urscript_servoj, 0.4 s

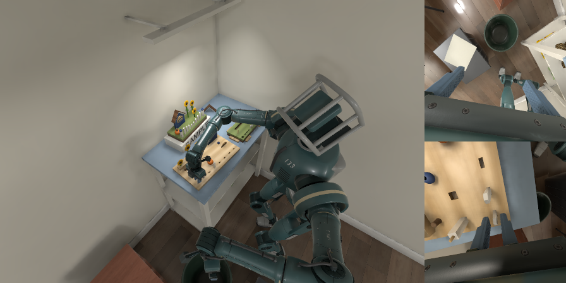R joints 88 23 -99 79 -90 80 12, 525 -99 60, 0 0 -100, -69 72 1, 20. L joints -37 129 37 96 120 -80 27, 459 341 239, 0 0 -100, 0 -100 0, 110. Torso joints 409. Base. Camera 427 508 1060, 0 -66 -75, -100 7 -6
servoj([1.5362, 0.4036, -1.7304, 1.3741, -1.5632, 1.3930, 0.2099]) # right
rq_move(209) # right
servoj([-0.6504, 2.2549, 0.6390, 1.6709, 2.0891, -1.4019, 0.4778]) # left
rq_move(0) # left
set_torso([0.409])
set_base([0.000, 0.000, 0.0000])

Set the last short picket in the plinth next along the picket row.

servoj([1.5212, 0.4005, -1.7369, 1.3677, -1.5741, 1.3777, 0.2088]) # right
set_base([0.000, 0.000, -0.0004])
